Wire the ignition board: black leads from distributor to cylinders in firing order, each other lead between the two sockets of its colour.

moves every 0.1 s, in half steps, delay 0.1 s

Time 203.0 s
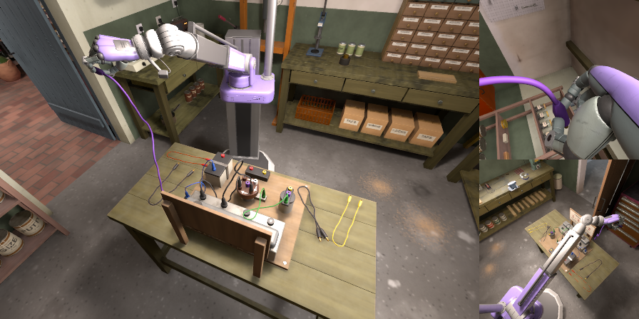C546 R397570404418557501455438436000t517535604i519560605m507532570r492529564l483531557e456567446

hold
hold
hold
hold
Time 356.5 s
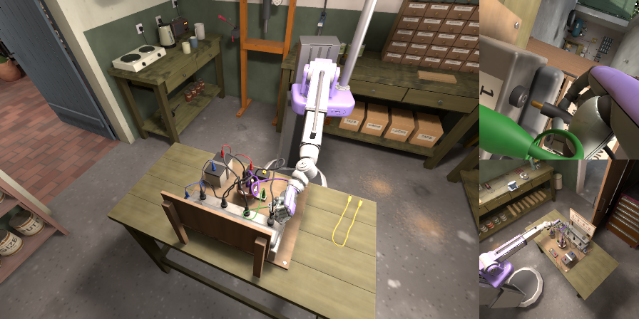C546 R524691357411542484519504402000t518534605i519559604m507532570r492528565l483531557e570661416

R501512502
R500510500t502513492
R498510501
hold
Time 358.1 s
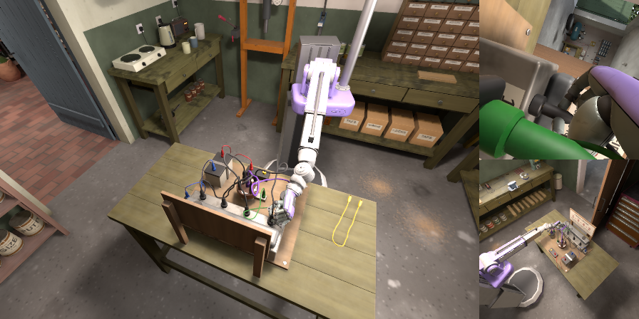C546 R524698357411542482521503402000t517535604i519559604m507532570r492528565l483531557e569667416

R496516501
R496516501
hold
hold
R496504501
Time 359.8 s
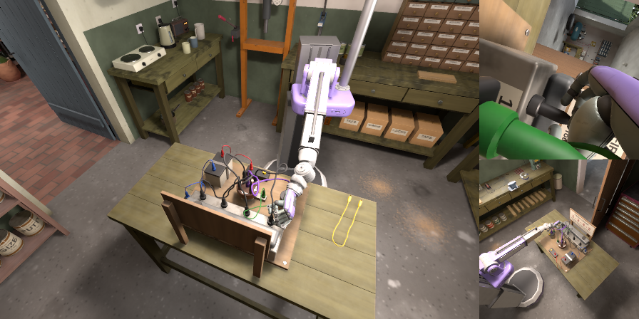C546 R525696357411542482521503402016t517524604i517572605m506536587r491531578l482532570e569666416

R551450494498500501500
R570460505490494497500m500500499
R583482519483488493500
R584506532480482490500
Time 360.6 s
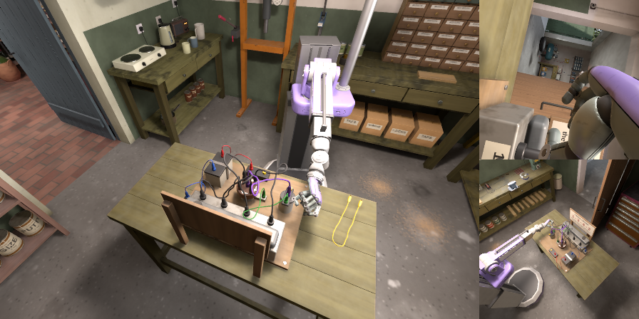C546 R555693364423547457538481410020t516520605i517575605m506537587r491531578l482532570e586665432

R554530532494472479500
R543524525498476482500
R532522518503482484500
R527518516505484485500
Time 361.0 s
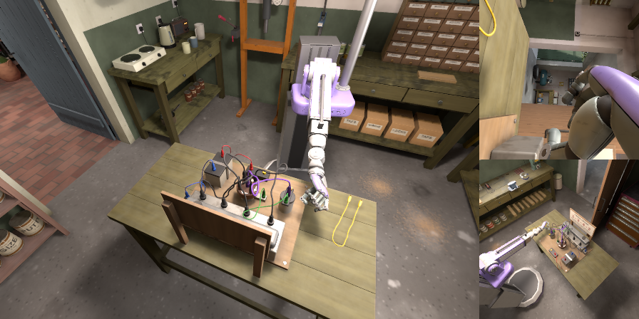C546 R567699369439554443551472419020t516520605i517575605m506537587r491531578l482532570e587670443

R527518516509484484500
R535520520512480481500
R545522524515478478500
R554522527518478479500
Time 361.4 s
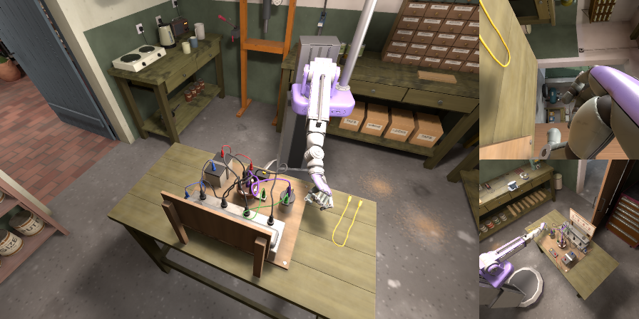C546 R575704373454566440558471424020t516520605i517575605m506537587r491531578l482532570e585670446

R559522528522478479500
R565520528525480480500
R571518528527482482500
R581516531528482484500
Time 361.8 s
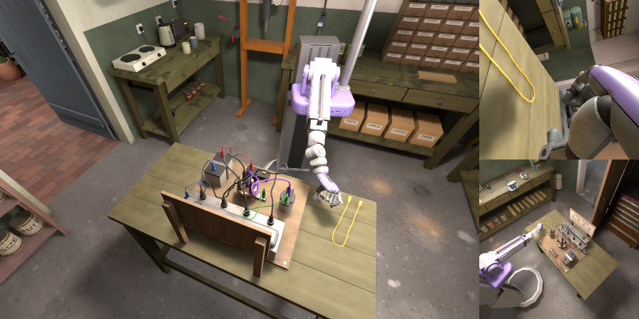C546 R589709379474580447565474429020t516520605i517575605m506537587r491531578l482532570e587668447

R583516530528482484500
R573514525527484482500
R560512519529486481500
R546510515529486481500
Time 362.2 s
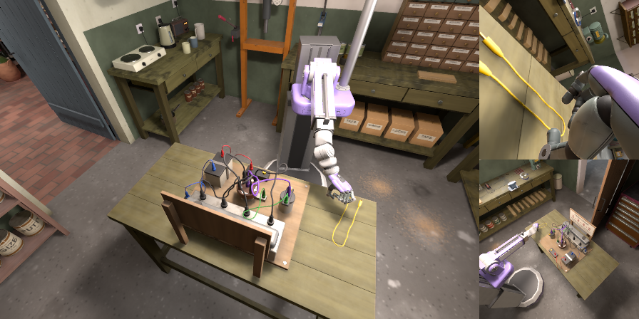C546 R607714385490592463571480432020t516520605i517575605m506537587r491531578l482532570e593666445

R536510513529486481500
R531508508529488481500
R525508506530488483500t500502499i500497500
R519508506530488483500t501504499i501495500
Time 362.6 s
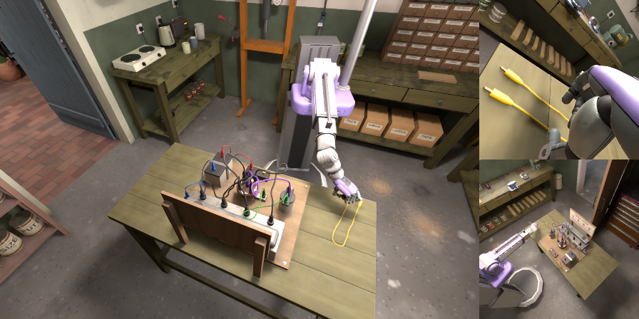C546 R615716388505599484575486435020t516520605i517575605m506537587r491531578l482532570e593665437

R517508507533488484500t501505499i501495500
R515506505533488484500t501504499i501495499
R515506505531490487500t500503500i500496500
R515508505531488487500t500502500i500497500
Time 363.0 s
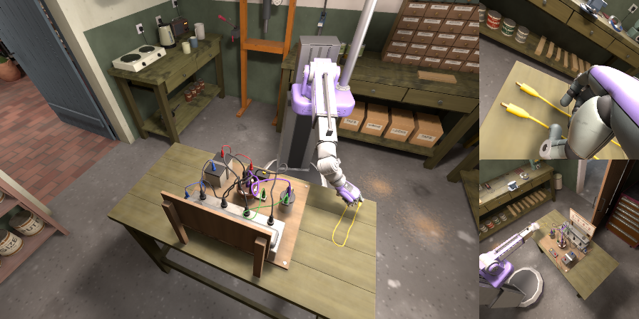C546 R619718390517598508579492440012t517526604i518569605m506537586r491531578l482532570e591666426

R515510505534488488500t500502500
R513512506532488489500t500500499i500498499
R513520506528490490500t500499500i500499500
R508532504515494495500t500501500
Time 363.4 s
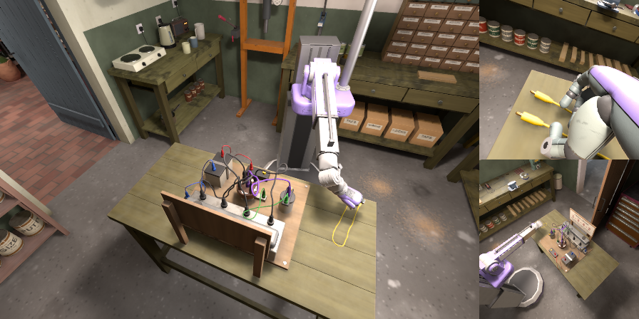C546 R623721392523592533584499446009t517527604i518566605m506537586r491531578l482532570e590670414

R503536503506498498500t501503499i501497498m500499499r500500498l501500499
R499522504t500502500i500501500m500500501r500500499l500500501
Ri500501500m500500501l500500501
hold
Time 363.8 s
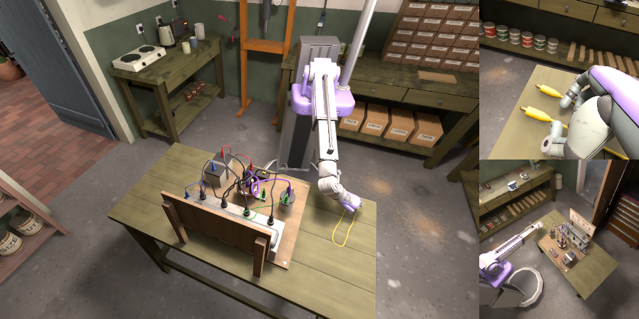C546 R624727393524589538585500447007t517529604i518565605m506536587r491531578l482532570e590677410

hold
hold
R509506518495502504500
R518516534491504505500
R519526536491506505500
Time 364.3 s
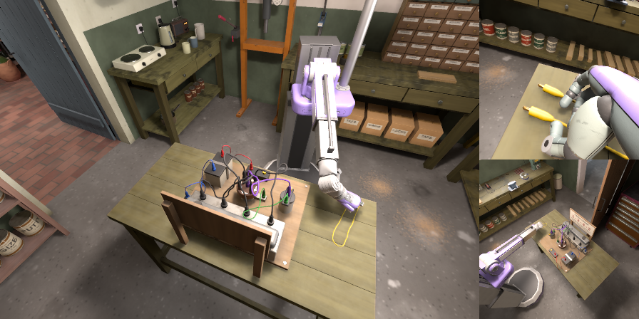C546 R625728395523591536584500446007t517529604i518566605m506536587r491531578l482532570e591677412

R513532525493504505500
R507522513
R501506504498502501500
hold
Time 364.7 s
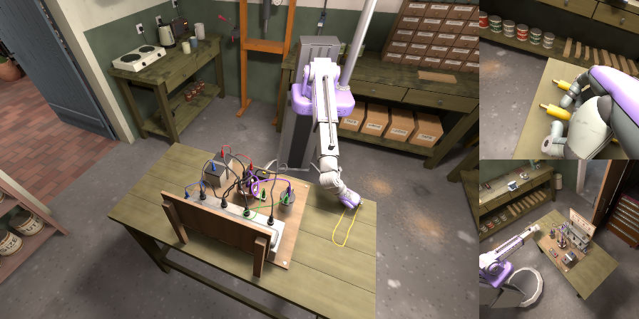C546 R628733399521593531583500444007t517529603i518566604m506536587r491531578l482532570e595680420

Rt500503501i500498501
Rt500504500i500496500
hold
Rt500503501i500496500
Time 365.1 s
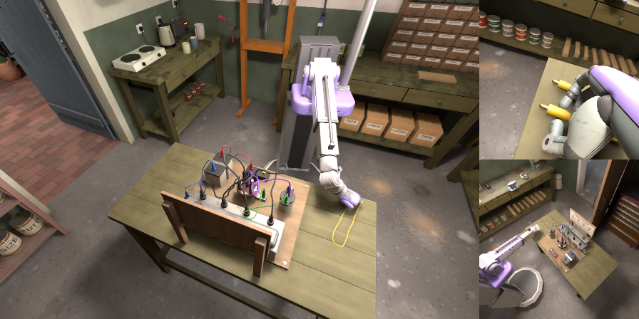C546 R628733399521593531582500443003t518532603i518563604m506536587r491531578l482532570e595680420

Rt500502501i501496500
Rt500502501i501496500
Rt500503500i499500500
Rt500500499i500499499m500500499l501500500
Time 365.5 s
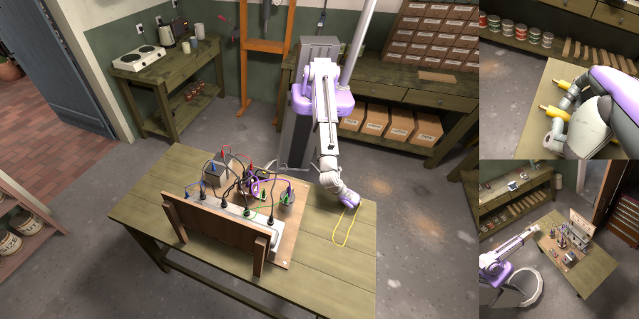C546 R628733399521593531582500443000t518534604i519559604m506536587r491531578l482532570e595680420

Rt500502499i501496498m500499496r500499497l501500498
Rt500504498i501494497m500498496r500499496l502499496
R500492500m500498496r500499496
R498476501t500505498i501493497m500498496r500499496l502499496
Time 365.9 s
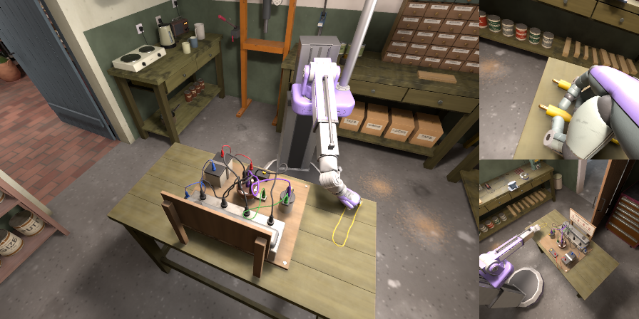C546 R628733399521593531582500443000t518535603i519559603m506535584r491531575l482531567e595681420

R498464501t500504498i501494497m500498496r500499496l501499496
R498462501t500502499i501496498m500499496r500499496l501499496
R498470501t500501499m500499496r500499496l501500497
Rr500499496
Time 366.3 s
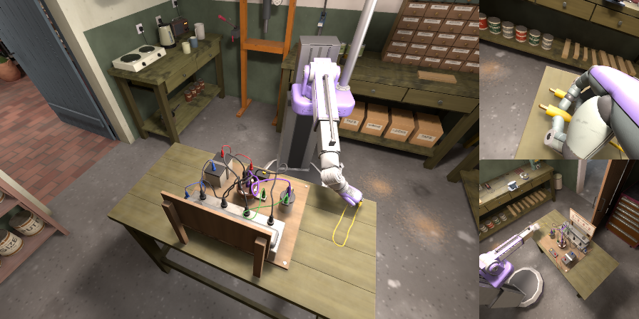C546 R628727399521593531583500444000t518536604i519559604m507533579r492529571l483530562e595675420

Rt499501499m500500497r500500497l500501500
R501498502m500500499
hold
R496488501498498501500
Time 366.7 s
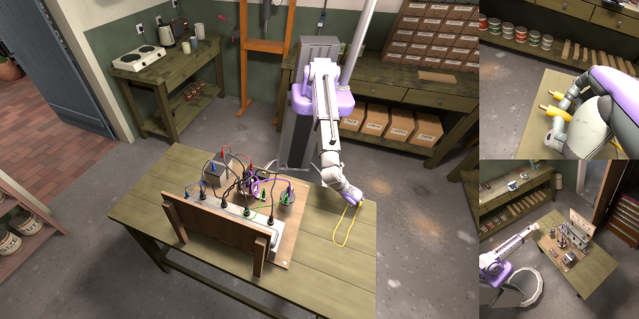C546 R628726399521593531583500444000t518536604i519559604m507533576r492529569l483531561e595674420

R492472503496498499500
R482458504488496502500
R470456504476492504500
R460456506469488507500
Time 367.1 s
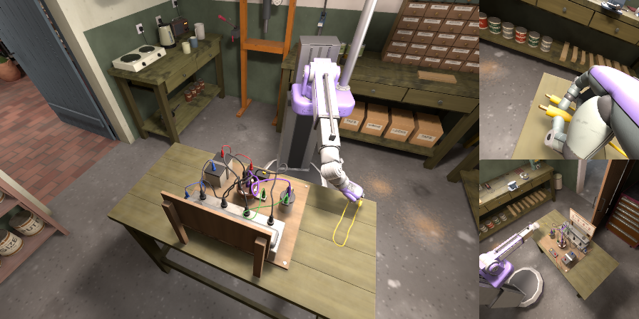C546 R625719399519595525584497446000t518536604i519559604m507533576r492529569l483531561e594669422

R453456506467486508500
R448456504467486508500
R442458504467488508500
R437458503465488508500t500501499i500496498
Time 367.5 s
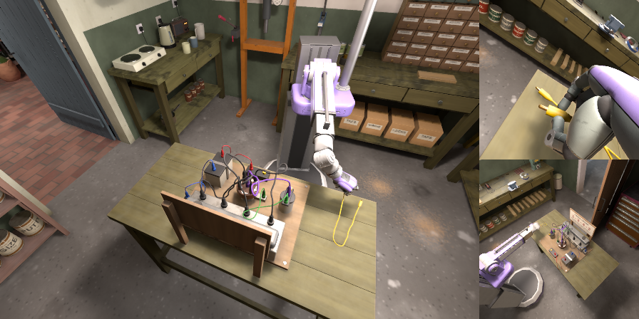C546 R614710399513599502589490456000t518536604i519559604m507533576r492529569l483531561e588660430

R433458503465488508500t500502499r500500498
R429456502465488508500t500501499m500500499
R429456502467488510500t500502499
R428458500467488510500t500502498r500500498l501500500
